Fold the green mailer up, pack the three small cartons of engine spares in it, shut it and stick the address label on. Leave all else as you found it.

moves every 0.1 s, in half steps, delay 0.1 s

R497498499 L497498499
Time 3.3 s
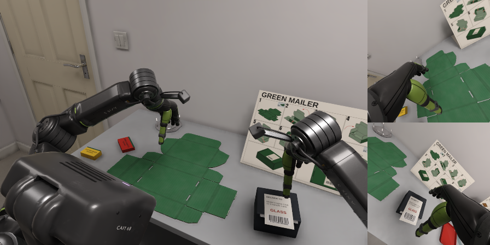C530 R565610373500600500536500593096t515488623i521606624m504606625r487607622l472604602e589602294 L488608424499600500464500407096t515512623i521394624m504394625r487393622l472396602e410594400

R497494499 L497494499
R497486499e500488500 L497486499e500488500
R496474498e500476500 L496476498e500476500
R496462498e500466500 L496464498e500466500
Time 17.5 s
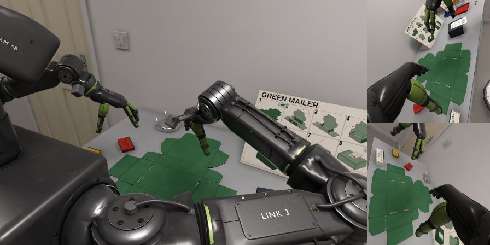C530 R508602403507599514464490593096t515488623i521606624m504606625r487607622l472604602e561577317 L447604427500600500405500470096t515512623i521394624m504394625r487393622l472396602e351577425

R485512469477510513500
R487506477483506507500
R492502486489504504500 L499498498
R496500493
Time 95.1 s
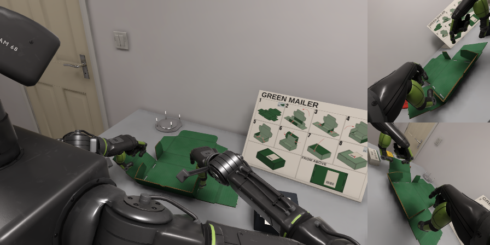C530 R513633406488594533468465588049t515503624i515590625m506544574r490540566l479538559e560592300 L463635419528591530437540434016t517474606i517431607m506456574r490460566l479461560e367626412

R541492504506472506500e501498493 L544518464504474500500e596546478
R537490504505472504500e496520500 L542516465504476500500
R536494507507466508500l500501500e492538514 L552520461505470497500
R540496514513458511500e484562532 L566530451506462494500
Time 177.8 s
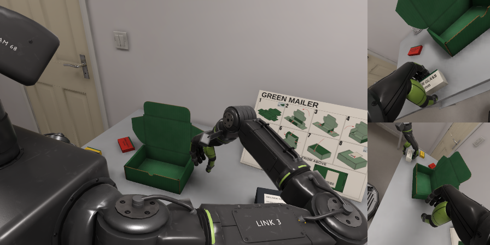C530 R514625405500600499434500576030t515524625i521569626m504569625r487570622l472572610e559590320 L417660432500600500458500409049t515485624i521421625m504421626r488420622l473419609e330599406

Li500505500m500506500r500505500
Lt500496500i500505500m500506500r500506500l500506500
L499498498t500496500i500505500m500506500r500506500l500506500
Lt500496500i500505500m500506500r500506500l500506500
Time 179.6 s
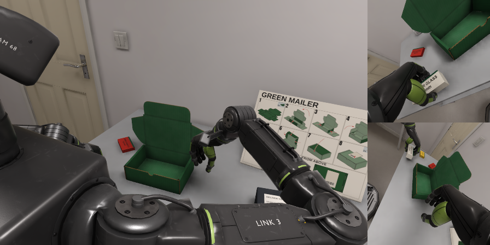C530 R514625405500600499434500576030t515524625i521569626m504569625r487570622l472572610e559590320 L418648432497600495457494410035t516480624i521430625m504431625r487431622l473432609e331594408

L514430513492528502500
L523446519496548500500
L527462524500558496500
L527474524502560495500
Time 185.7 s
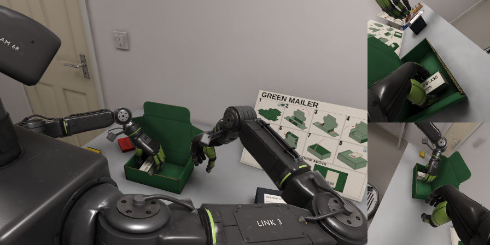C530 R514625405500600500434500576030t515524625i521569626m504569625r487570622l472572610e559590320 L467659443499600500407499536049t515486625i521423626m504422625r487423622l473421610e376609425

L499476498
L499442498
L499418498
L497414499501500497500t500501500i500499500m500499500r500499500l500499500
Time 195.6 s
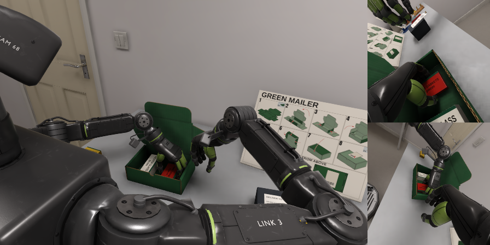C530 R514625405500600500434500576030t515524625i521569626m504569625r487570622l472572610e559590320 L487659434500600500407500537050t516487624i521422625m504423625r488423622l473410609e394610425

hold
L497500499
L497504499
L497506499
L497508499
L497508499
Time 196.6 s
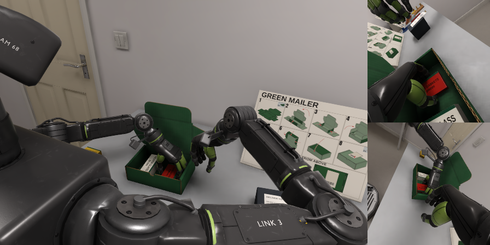C530 R514625405500600500434500575030t515524625i521569626m504569625r487570622l472572610e559590320 L487661435500600500407500537050t516488624i521423625m504423625r488423622l473410609e394611424

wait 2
Lt500487499i499506500m501505499r499502499
Lt500495500i500503500m500502500r500501500
Lt500501500i500499500m500499500r500499500
Lt500503500i500497500m500497500r501497500l500497499
Lt500504500i500495500m500495500r500495500l500495498
Lt500505500i500493500m500492500r500491500l500497499
Lt500502500i500495500m500492500r500493500l500501500
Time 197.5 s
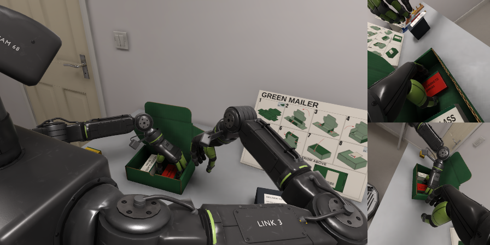C530 R514625405500600500434500576030t515524625i521569626m504569625r487570622l472572610e559590320 L487661435500600500407500537057t516491624i521419625m504419625r488419622l473407608e394611424

Lt499500500m500493500r500496500l500504502
L499494498m500495499
L499466498l500504501
L499428498
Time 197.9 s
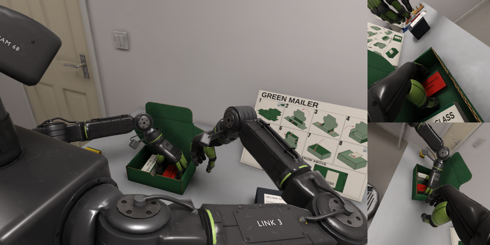C530 R514625405500600500434500576030t515524625i521569626m504569625r487570622l472572610e559590320 L487660435500600500407500537064t515492624i521415625m504412625r488414622l473410609e394611424

L497408499m499500500
L491408500t500502500i500498500m500501501r500498500l500498500
L458424510499488503500l500499500
L417444520499472503500m500501500l500498500
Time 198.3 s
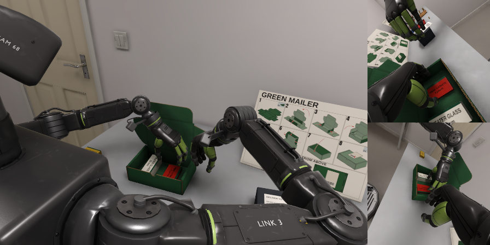C530 R515625405500600500434500576030t515524625i521569626m504569625r487570622l472572610e559590320 L484640435500600500406500533066t515493624i521413625m504412625r488413622l473411609e390602428

L385464528500462500500m500501500e381482501
L371476532500456500500e367482488
L368480531500454500500e369480476
L371482532500454500500
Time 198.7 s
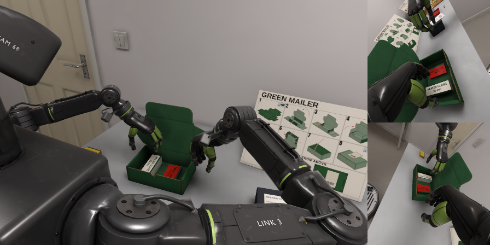C530 R514625405500600500434500575030t515524625i521569626m504569625r487570622l472572610e559590320 L461634442500600500400500506066t515494624i521413625m504412625r488412622l473410609e369599428

L374486537500450500500
L375492543498444501500
L383498548498438501500
L396504552501434502500
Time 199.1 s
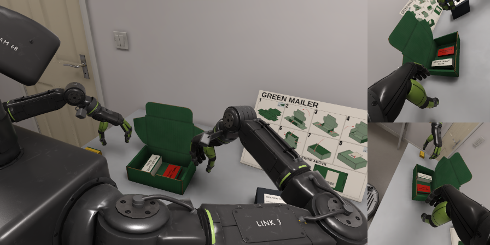C530 R514625405500600500434500576030t515524625i521569626m504569625r487570622l472572610e559590320 L431632452500600500408500461066t515494624i521413625m504412625r488412622l473410609e338592415

L406510553501432502500
L412512555501432502500
L413512557501432502500
L415510553501434502500
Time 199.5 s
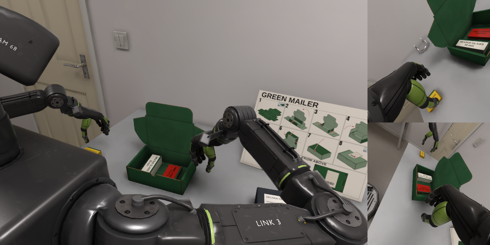C530 R514625405500600499434500576030t515524625i521569626m504569625r487570622l472572610e559590320 L411635465500600500439500421066t515494624i521413625m504412625r488412622l473410609e329588408

L443506533501456502500
L478500510501482502500
hold
hold
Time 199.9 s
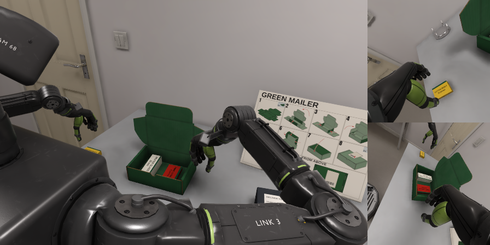C530 R514625405500600499434500576030t515524625i521569626m504569625r487570622l472572610e559590320 L403636470500600500457500410066t515494624i521413625m504412625r488412622l473410609e327587407

L502498496500502500500
L501498497
L500514500
L501554502
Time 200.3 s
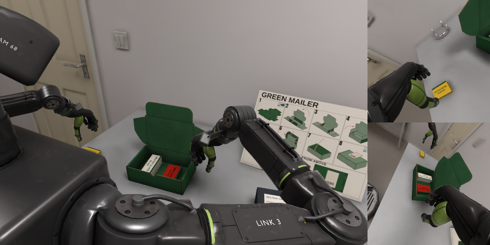C530 R514625405500600500434500575030t515524625i521569626m504569625r487570622l472572610e559590320 L403637470500600500456500410066t515494624i521413625m504412625r488412622l473410609e327588407

L504586502
L501588502e509522504
L502578499
L500556500
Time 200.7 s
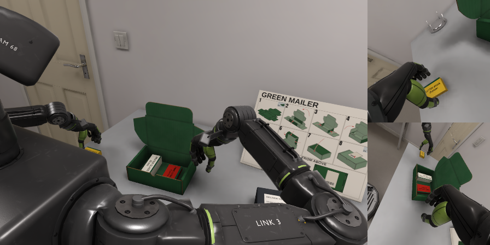C530 R514625405500600499434500576030t515524625i521569626m504569625r487570622l472572610e559590320 L404656471500600499456499410066t515494624i521413625m504412625r488412622l473410609e329593408

L501538497
L501516497
hold
hold
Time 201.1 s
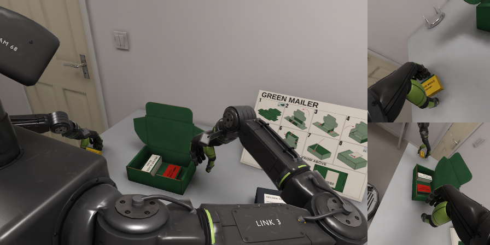C530 R514625405500600499434500576030t515524625i521569626m504569625r487570622l472572610e559590320 L404661471500600499456499410066t515494624i521413625m504412625r488412622l473410609e330595408

Lt500495500i500505500m500505500r500505500l500504500
hold
Li500505500m500505500l500504500
Lt500496500i500505500m500505500r500505500l500505500
Lt500496500i500505500m500505500r500505500l500505500
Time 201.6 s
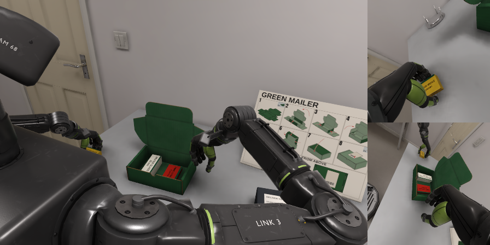C530 R514625405500600499434500576030t515524625i521569626m504569625r487570622l472572610e559590320 L404661471500600499456499410056t515489624i521419625m504418625r488417622l473415609e330595408

Lt500496500i500505500m500505500r500505500l500505500
Lt500496500i500505500m500505500r500505500l500505500
Lt500496500i500505500m500505500r500505500l500505500
Lt500496500i500505500m500505500r500505500l500505500
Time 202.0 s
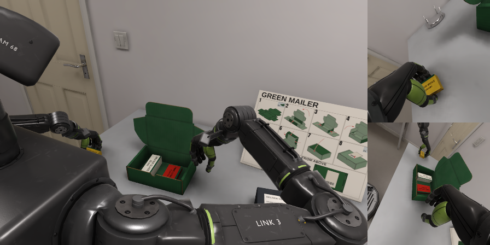C530 R514625405500600499434500576030t515524625i521569626m504569625r487570622l472572610e559590320 L404661471500600499456499410044t515484624i521425625m504425625r488424622l473422609e330595408

Lt500496500i500505500m500505500r500505500l500505500
Lt500499500i500501500m500501500r500506500l500506500
Lt500493499i500502499m500501499
Lt501487498i500505499m500501499r500502499
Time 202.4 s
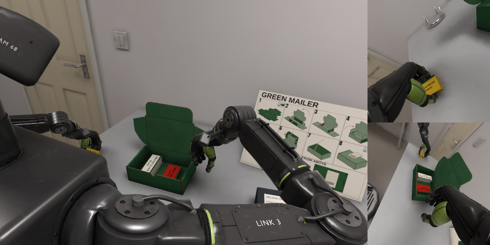C530 R514625405500600499434500576030t515524625i521569626m504569625r487570622l472572610e559590320 L404661471500600499456499410043t515485625i521427625m504427625r488429622l473429609e330595408

Lt501483497i500507499m500503499r500502499
Lt500485497
Lt500485497i500509498m500505499l500502500
hold
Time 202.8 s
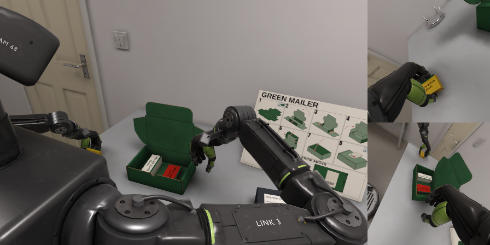C530 R514625405500600499434500576030t515524625i521569626m504569625r487570622l472572610e559590320 L404661471500600499456499410040t516482624i521427625m504427625r487428622l473430609e330595408

Ll500501500
Lt499485498
hold
hold
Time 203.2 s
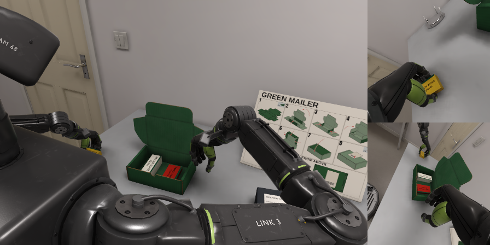C530 R514625405500600499434500576030t515524625i521569626m504569625r487570622l472572610e559590320 L404661471500600499456499410040t515483624i521428625m504428625r487428622l473431609e330595408

L501498497
L502498496
hold
hold
hold
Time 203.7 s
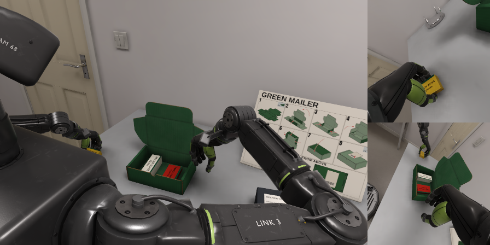C530 R514625405500600499434500576030t515524625i521569626m504569625r487570622l472572610e559590320 L404661470500600499456499410040t515483624i521428625m504428625r487428622l473431609e330595408

L501464497
L501428497
L502414496502504499500
L509418492500510500500
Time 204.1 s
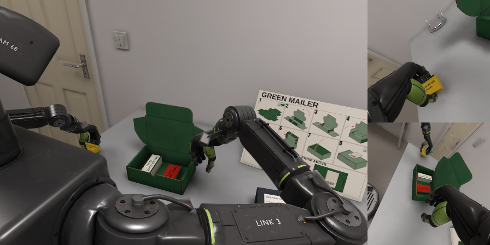C530 R514625405500600499434500576030t515524625i521569626m504569625r487570622l472572610e559590320 L404652470500600500456500410040t515483624i521428625m504428625r487428622l473431609e329592408

L520434486500520500500
L529454481500530500500
L532470479500534500500
L537478477499538498500
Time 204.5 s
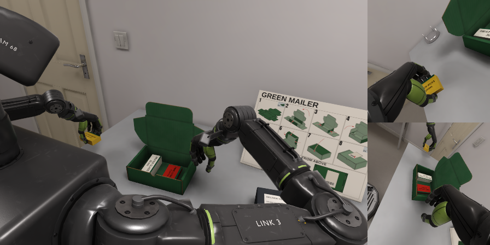C530 R514625405500600499434500576030t515524625i521569626m504569625r487570622l472572610e559590320 L409639467500600500441500419040t515483624i521428625m504428625r487428622l473431609e328589408

L545482470497548499500
L553482463498558501500
L556484461500560500500
L557482463499562498500
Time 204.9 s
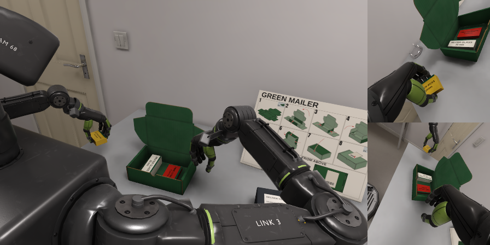C530 R514625405500600499434500576030t515524625i521569626m504569625r487570622l472572610e559590320 L420636460499600500412499452040t515483624i521428625m504428625r487428622l473431609e333591412

L557482463499562498500e537508529
L556482461499562498500
L556482461500560500500
L553484463500556500500
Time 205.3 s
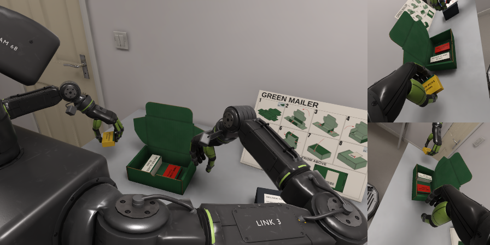C530 R514625405500600499434500576030t515524625i521569626m504569625r487570622l472572610e559590320 L431633453500600499400500491040t515483624i521428625m504428625r487428622l473431609e340592417

L533488477500536500500
hold
hold
hold
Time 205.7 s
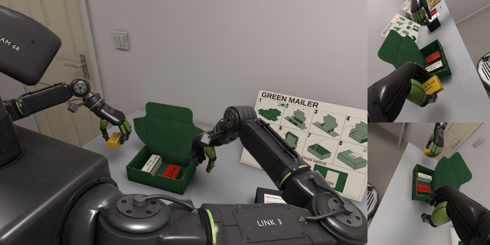C530 R514625405500600499434500576030t515524625i521569626m504569625r487570622l472572610e559590320 L437631449499600500401499512040t515483624i521428625m504428625r487428622l473431609e347594421

hold
hold
L500500500
hold
hold
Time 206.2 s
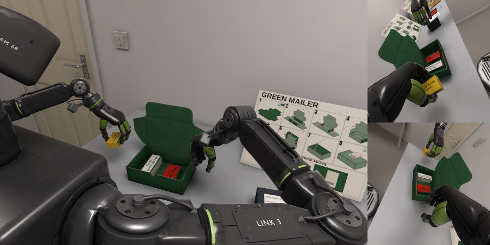C530 R514625405500600499434500576030t515524625i521569626m504569625r487570622l472572610e559590320 L437631449500600500401500512040t515483624i521428625m504428625r487428622l473431609e347594421

hold
L551504485500508500500
L605510470500516500500
L629512464500518500500
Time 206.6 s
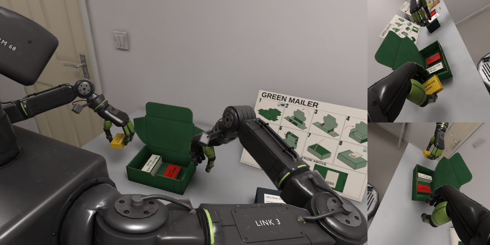C530 R514625405500600499434500576030t515524625i521569626m504569625r487570622l472572610e559590320 L447633446500600499402500517040t515483624i521428625m504428625r487428622l473431609e357597425

L628512462502518499500e611514529
L623510462502518499500e613508521
L620514464502518499500e617508512
L608526468501516497500e609512502
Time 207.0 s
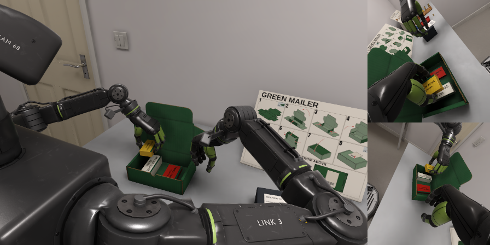C530 R514625405500600500434500575030t515524625i521569626m504569625r487570622l472572610e559590320 L475636439499600500405499531040t515483624i521428625m504428625r487428622l473431609e382599429

L593542473501512497500
L555560483500508500500
L518572492
L499568498
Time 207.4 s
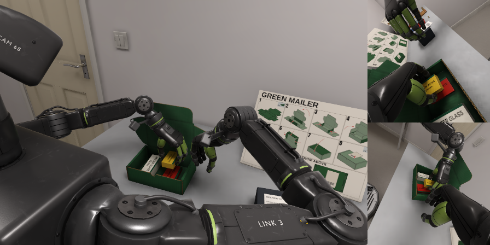C530 R515625405500600500434500576030t515524625i521569626m504569625r487570622l472572610e559590320 L489646435499600499407499537040t515483624i521428625m504428625r487428622l473431609e395603428

L495554498
L495528498
L497508499
L498498501502500499500
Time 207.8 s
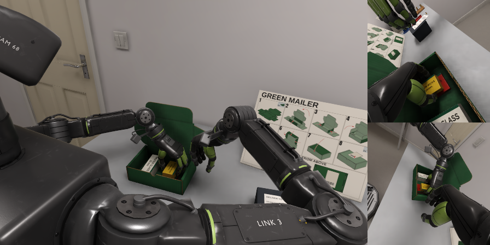C530 R514625405500600500434500575030t515524625i521569626m504569625r487570622l472572610e559590320 L488656434499600499407500537040t515483624i521428625m504428625r487428622l473431609e395608425

hold
Lt499484497i499507499r501503499
hold
L496496498
hold
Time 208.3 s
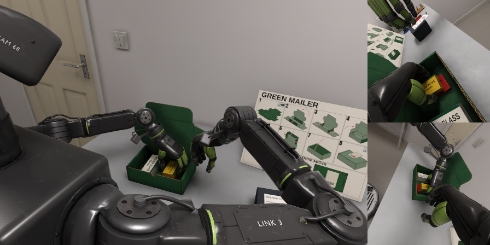C530 R514625405500600500434500576030t515524625i521569626m504569625r487570622l472572610e559590320 L489656435500600500407500537040t515483624i521428625m504428625r488428622l473431609e395608425

L496496500
hold
hold
hold
